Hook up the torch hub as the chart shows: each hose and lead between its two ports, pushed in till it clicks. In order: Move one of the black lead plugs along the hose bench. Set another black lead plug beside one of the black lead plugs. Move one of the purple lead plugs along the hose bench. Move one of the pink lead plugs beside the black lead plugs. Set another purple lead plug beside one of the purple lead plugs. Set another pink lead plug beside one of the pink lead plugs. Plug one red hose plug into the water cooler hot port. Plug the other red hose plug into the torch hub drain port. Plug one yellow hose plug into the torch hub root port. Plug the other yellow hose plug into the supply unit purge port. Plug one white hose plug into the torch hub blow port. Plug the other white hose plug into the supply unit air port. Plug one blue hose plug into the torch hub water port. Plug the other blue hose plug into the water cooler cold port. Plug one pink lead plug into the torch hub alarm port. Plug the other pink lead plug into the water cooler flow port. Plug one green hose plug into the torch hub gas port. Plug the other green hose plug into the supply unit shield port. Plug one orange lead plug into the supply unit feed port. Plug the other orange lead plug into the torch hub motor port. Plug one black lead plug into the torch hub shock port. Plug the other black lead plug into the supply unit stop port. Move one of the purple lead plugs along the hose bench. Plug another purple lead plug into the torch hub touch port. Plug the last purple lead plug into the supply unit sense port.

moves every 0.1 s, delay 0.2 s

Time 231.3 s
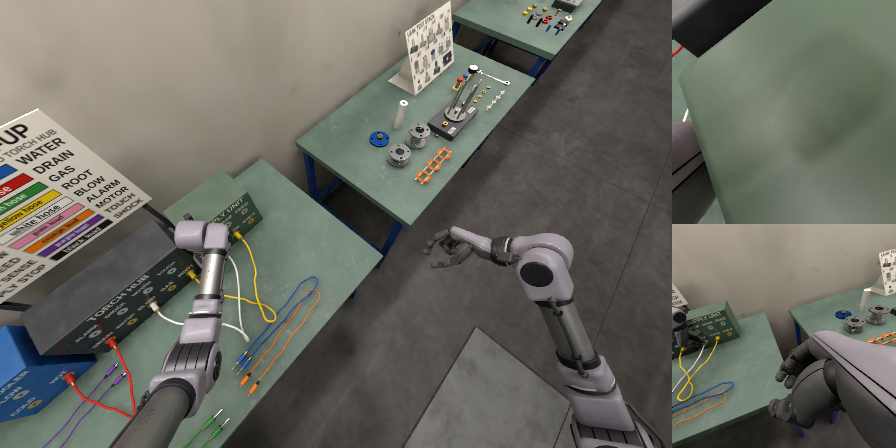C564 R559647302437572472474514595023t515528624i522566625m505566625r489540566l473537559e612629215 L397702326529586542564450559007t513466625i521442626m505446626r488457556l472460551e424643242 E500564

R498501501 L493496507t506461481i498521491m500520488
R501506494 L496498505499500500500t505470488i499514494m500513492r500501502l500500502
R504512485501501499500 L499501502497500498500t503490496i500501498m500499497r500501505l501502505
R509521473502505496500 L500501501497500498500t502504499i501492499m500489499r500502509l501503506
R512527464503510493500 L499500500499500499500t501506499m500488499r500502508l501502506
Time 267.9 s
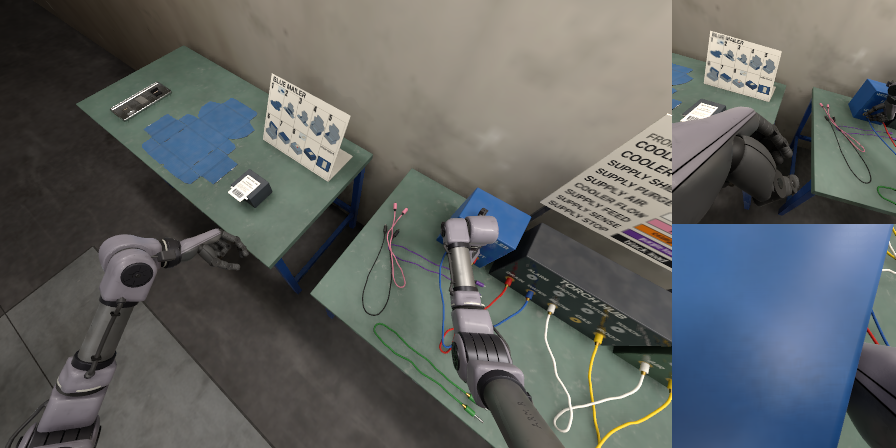C564 R600702331469586541568550446018t515531624i522564625m505563626r489540565l473537558e571641247 L434651301565570470482475405023t515472624i522434625m505434625r489460566l473462560e382628212 E500564

R496488487500497499500 L482516490487488504500
R492479479501494498500t500501500m500499500 L482515490487487504500
R488476475502488497500 L481516488487487504500
R485477479503482496500 L480516488487486505500
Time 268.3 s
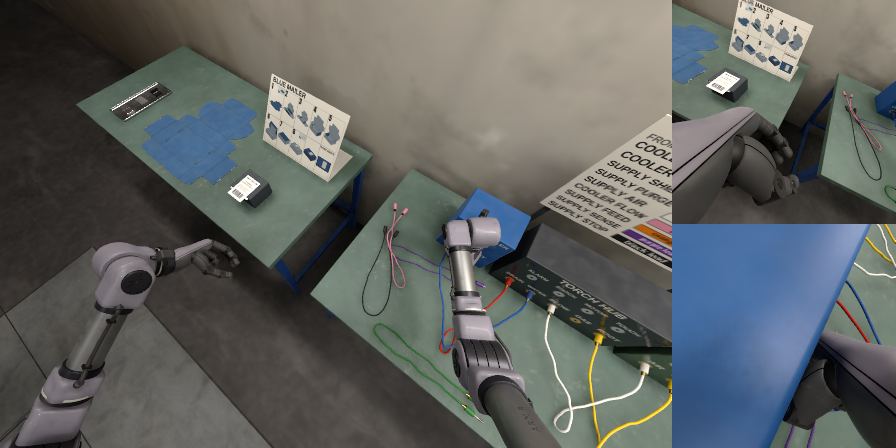C564 R598696325469586540572549451023t515528624i522566625m505566625r489540566l473538559e572644240 L425658296567567468503455411023t515472624i522434625m505434625r489460566l473462560e378624208 E500564

R486477487503477495500 L479516489487485505500
R489479493504476495500 L478516488487485506500
R490480497505475495500 L477517487487484506500
R489482497506475495500 L476517485487483507500
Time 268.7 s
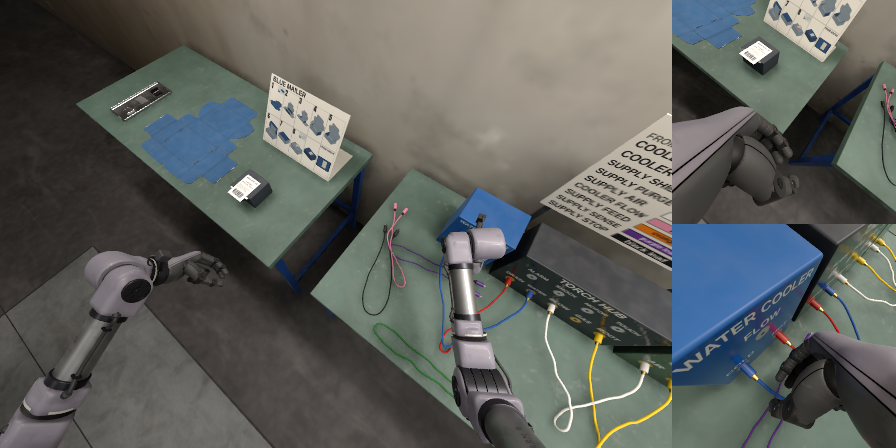C564 R593688319464587534586546476023t515528624i522566625m505566625r489540566l473538559e571648229 L417664292569566470523441422023t515472624i522434625m505434625r489460566l473462560e375620204 E500564

R487484496506475496500 L475516484487483507500
R488485495506475497500 L474515484488483508500
R488485495507476497500 L474515484489483509500
R488485494507476498500 L473515484489482509500
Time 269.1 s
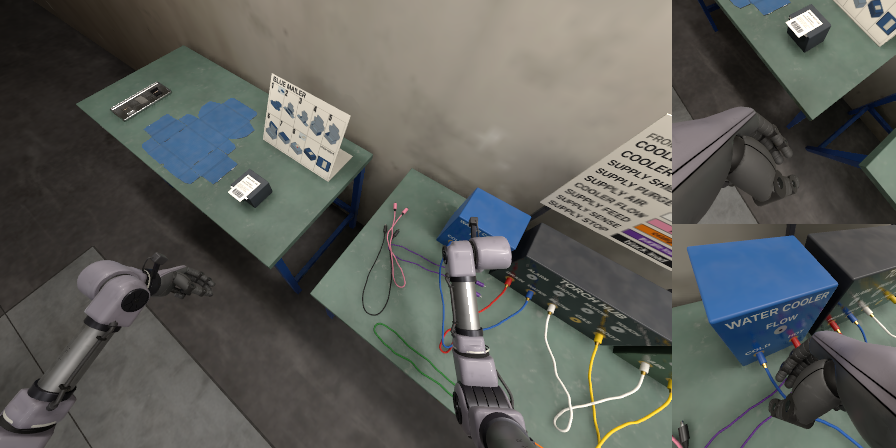C564 R587679317457587526590539517023t515528624i522566625m505566625r489540566l473538559e571649222 L405672285569569476549432446023t515472624i522434625m505434625r489460566l473462560e371614200 E500564

R487486494507476499500 L472515483490482510500
R488485495507476499500 L471514483491482510500
R488485494508476500500 L471512482492482511500
R488486494508476501500 L471511483492482511500
